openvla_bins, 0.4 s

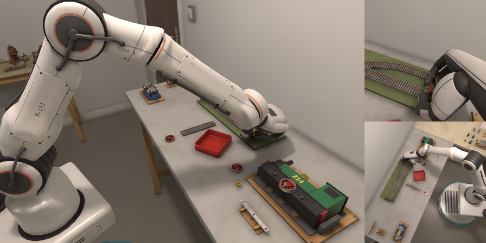R 268 40 847, -2 54 84, 89 -38 26, 12, tips 25 42 155, 25 87 157, 9 63 89, -14 60 80, -31 59 73. Base. Camera 541, -8 -84 -54

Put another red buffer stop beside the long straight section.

128 128 129 128 128 128 0 128 128 128 128 128 128 128 128 128 128 128 128 128 128 128 128 128 128
